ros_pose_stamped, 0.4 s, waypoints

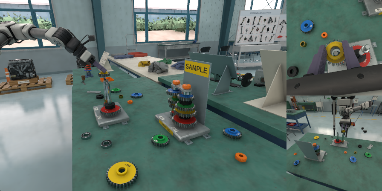R 703 -36 240, 68 -18 -71, -25 -97 0, 33. Base. Camera 382 -800 389, 56 75 -35, 79 -61 -3
pose: {position: {x: 0.7034, y: -0.0363, z: 0.2399}, orientation: {x: 0.916, y: -0.118, z: 0.380, w: 0.051}}
gripper: {position: 0.0326}
base: {forward: 0.0000, left: 0.0000, turn_left: 0.000}

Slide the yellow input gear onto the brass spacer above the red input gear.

pose: {position: {x: 0.7062, y: -0.0342, z: 0.1788}, orientation: {x: 0.916, y: -0.117, z: 0.380, w: 0.052}}
gripper: {position: 0.0001}
base: {forward: 0.0000, left: -0.0001, turn_left: 0.000}
